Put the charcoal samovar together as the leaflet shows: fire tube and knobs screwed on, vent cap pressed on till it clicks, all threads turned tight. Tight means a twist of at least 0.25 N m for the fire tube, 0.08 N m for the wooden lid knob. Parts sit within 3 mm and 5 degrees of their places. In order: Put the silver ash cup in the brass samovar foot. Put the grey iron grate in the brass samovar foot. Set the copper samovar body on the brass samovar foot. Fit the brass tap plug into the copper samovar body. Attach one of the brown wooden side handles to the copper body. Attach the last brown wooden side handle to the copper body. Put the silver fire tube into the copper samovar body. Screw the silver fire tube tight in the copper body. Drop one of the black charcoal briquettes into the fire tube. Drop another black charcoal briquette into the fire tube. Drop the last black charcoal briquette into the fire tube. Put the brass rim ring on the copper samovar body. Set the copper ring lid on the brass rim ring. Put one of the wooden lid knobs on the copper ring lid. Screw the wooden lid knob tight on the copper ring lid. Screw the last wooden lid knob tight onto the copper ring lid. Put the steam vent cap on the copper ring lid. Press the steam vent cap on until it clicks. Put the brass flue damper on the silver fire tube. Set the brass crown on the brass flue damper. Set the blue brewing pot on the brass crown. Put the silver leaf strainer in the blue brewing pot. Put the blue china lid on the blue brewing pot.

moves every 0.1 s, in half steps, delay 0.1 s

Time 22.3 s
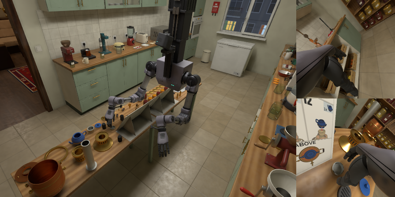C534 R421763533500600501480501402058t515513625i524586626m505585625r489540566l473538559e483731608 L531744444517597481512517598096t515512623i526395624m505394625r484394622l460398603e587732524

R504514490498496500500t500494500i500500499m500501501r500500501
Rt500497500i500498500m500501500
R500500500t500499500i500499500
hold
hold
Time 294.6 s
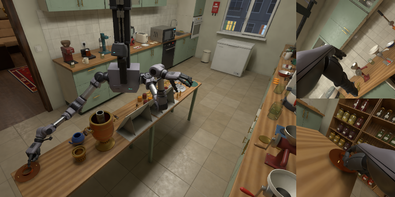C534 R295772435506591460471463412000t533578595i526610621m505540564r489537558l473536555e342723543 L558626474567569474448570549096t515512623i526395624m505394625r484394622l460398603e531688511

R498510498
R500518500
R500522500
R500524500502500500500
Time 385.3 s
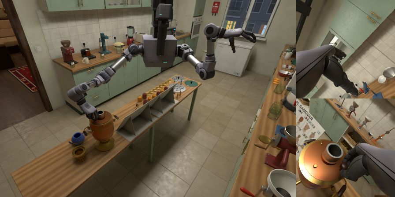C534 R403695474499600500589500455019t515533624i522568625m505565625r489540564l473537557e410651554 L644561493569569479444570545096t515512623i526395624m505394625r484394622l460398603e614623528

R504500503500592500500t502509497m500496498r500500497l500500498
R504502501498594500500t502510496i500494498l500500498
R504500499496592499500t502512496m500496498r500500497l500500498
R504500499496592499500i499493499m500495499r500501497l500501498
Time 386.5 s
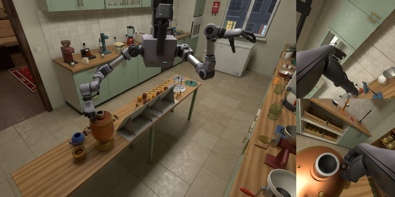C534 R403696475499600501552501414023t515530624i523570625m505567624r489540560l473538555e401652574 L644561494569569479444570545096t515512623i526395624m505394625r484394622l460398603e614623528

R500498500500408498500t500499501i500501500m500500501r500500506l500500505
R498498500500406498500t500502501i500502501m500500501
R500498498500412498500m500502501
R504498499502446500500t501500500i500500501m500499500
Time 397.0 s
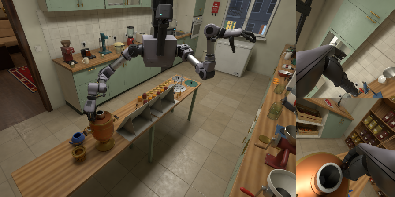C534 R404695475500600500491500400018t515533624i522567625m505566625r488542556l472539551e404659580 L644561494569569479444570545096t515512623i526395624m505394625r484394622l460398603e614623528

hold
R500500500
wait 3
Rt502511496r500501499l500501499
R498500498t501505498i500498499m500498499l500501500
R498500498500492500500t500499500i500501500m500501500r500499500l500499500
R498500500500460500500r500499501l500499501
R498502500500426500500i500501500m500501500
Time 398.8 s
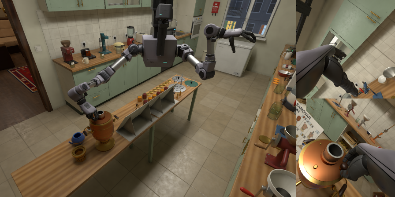C534 R403695474501600498596499471023t515531624i523572625m505566625r489540566l473537559e412651550 L644561493569569479444570545096t515512623i526395624m505394625r484394622l460398603e614623528

R499502504502538502500t501511496i500494499m500498498r500500497l500500497
R500502502502576500500t501506499i500497500m500498500r500500497
R502502502502590500500t501505499m500498500r500500497l500500498
R502500500500594500500t501506498i500496499m500497499r500500497l500500498
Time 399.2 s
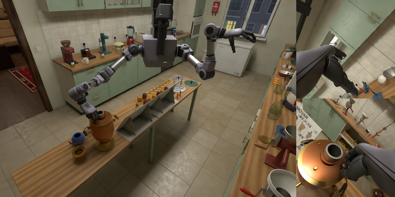C534 R402696475499600501580501440019t515535623i523570625m505567625r489540563l473537557e404652566 L644561494569569479444569545096t515512623i526395624m505394625r484394622l460398603e614623528

R504500501498592500500t501507498i500495499r500500497l500500498
R506500499496592497500t501509498i500494499m500497499r500500497l500500498
R506500499496594499500t502509497r500501497l500501498
R505500497498588500500t502511497i499493499m500496500l500501498
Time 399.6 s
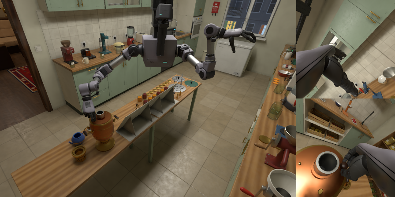C534 R403696475500600501523501403018t514535623i523570625m505566624r489540559l473537554e401654579 L644561494569569479444569545096t515512623i526395624m505394625r484394622l460398603e614623528

R503500496498554500500i499492498m500496499r500501498l500501498
Rr500501498l500501498
Rt503512496i499494498
Rm500498499r500501499l500501499
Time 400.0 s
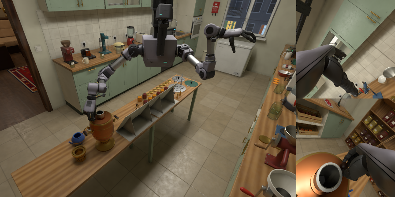C534 R403696475500600500491500400017t514534624i522569625m505565624r488542556l473539552e404659580 L644561494569569479444569545096t515512623i526395624m505394625r484394622l460398603e614623528

Rt502509497i500496499
Rt500503499i500498500m500499500
R500500498500492500500t500499500i500500501m500501500r500499501l500499501
R500500498500460500500i500501500
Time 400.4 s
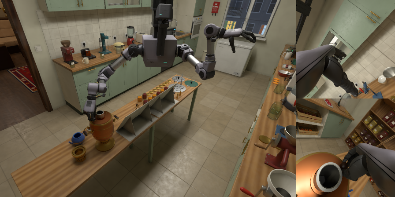C534 R403696475500600500491500400019t514534624i522569625m505565624r488542556l472540551e404658580 L644561494569569479444570545096t515512623i526395624m505394625r484394622l460398603e614623528

R498500500500426500500t500499500m500501500
R496500501500410500500i500501499m500501500
R496500501500408498500t500497500i500503500m500503500
R498500500500408498500
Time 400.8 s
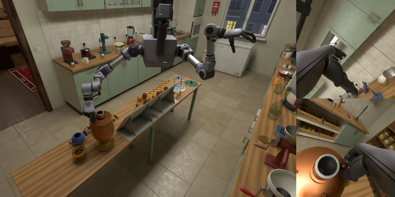C534 R403696475499600501544501410022t514532624i523571625m505567624r488541557l473539552e400652574 L644561494569569479444569545096t515512623i526395624m505394625r484394622l460398603e614623528

R500498498500406498500t501499501m500500501r500499509l500499507
R500498500500408500500t501502501m500502501
R500498500500414500500
R502500500502448500500t500500499m500499500
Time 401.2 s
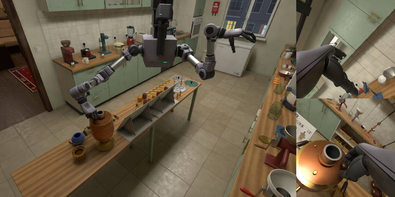C534 R402696474500600499591500459026t515531625i523573625m505570625r489540565l473538558e411651553 L644561494569569479444570545096t515512623i526395624m505394625r484394622l460398603e614623528

R504500501502488500500t500504498i500497500m500496499
R499502504502538502500t501511496i499493499m500492498r500500497l500500498
R498502502502576500500t502518494i499490498m500490497
R502502502502590500500t501515495m500492497r500500497l500500497
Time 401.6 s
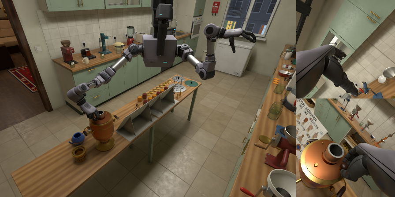C534 R403696474499600500589501454019t515535623i523570625m505567625r489540564l473538558e407652560 L644561493569569479444570545096t515512623i526395624m505394625r484394622l460398603e614623528

R502500502500592500500t502515495m500492497r500500497
R504502501498592500500l500500498
R504500499498586498500i499492498r500500497l500500498
R504498499496554497500r500501497l500500498
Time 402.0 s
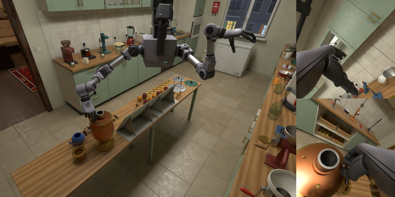C534 R403696475499600501547502412017t515535623i523570625m505566624r489540561l473538556e400652575 L644561494569569479444569545096t515512623i526395624m505394625r484394622l460398603e614623528

hold
R500500498t502516495r500501497l500501498
Rt501510497i500495499m500495499r500501498l500501498
Rt501507498i500497499m500496499
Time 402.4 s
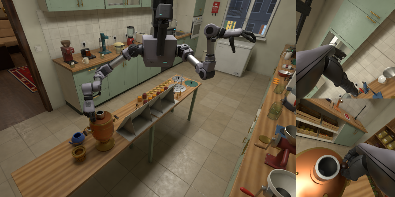C534 R403696475500600500526500403017t515535623i523569625m505566624r488541557l473538553e400652579 L644561494569569479444569545096t515512623i526395624m505394625r484394622l460398603e614623528

Rt500503499i500499500m500499500r500500501l500499501
R500500500500492500500t500500499i500501500m500500499
R498502500502460500500t500500499m500501500
R498502500502428500500t500499500i500501500
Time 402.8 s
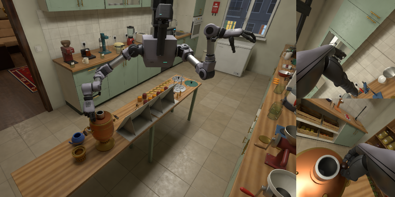C534 R403695475500600500528500404020t515534623i523570625m505566625r488542557l473538553e399652579 L644561494569569479444570545096t515512623i526395624m505394625r484394622l460398603e614623528

R498500500500412500500m500502500
R498498500498408500500t500497501m500501500r500498508l500500506
R498498500500408500500t501504499i500497499m500497499r500499507l500500505
R500500500500414500500t502511497i499494499m500493498r500500503l500501501
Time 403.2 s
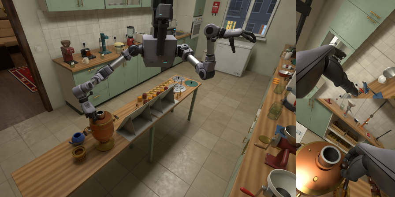C534 R403696475500600499583500444023t515532623i523572625m505568625r489540562l473537557e407652559 L644561494569569479444570545096t515512623i526395624m505394625r484394622l460398603e614623528

R502500498500446500500t502516494i499491498m500490497r500500497l500500497
R502500500502490502500t501515495r500500497
R497500504504538503500t501512496i500495499m500493498r500500497l500500498
R497500504502574502500t501510497m500494498r500501497l500500498
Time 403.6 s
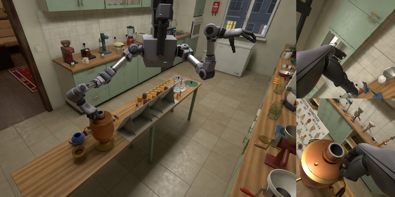C534 R403696474500600499595500468018t515535623i522569624m505566624r489540561l473537555e410652554 L644561493569569479444570545096t515512623i526395624m505394625r484394622l460398603e614623528

R499500504500590500500t501512496l500501498
R502500502500594500500t502514495i500494499m500492497r500501497l500501498
R504502499500592500500t502515495l500501498
R504500499496586499500i500493499r500501498
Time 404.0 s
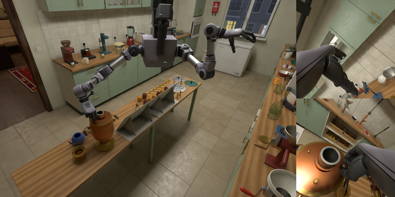C534 R403696475499600501555502417018t514534623i522569624m505566624r488542557l473538553e401652574 L644561494569569479444569545096t515512623i526395624m505394625r484394622l460398603e614623528

R504498499496554499500r500501499l500501499
R504498499496520499500
Rt505515495i499491498m500494499l500501499
hold
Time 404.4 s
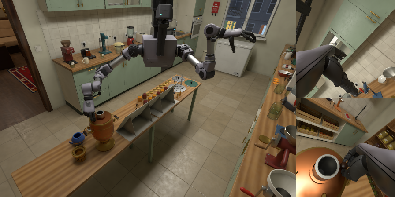C534 R403696475500600500525500403016t513535623i522569625m505563623r488543556l472539551e400653579 L644561494569569479444569545096t515512623i526395624m505394625r484394622l460398603e614623528

Rt505513496i499492498m500497499
Rt503510497i500494499m500498499
R502500500500498500500t501503500i500498500m500499500
R502500500502488500500t499500500i500501500m500501500
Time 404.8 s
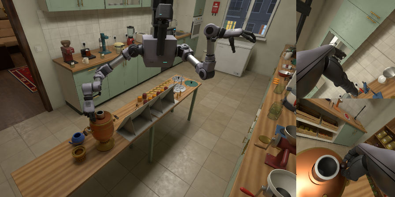C534 R403695475499600499526499403016t514535623i523570625m505562624r488543556l472540551e400652579 L644561494569569479444569545096t515512623i526395624m505394625r484394622l460398603e614623528

R500502500502456500500t500499500
R498502500502426500500i500501500m500501500
R498500502500410498500t500499500m500501500
R502500502500408498500t502499501i500499500m500502501r500497510l501498509
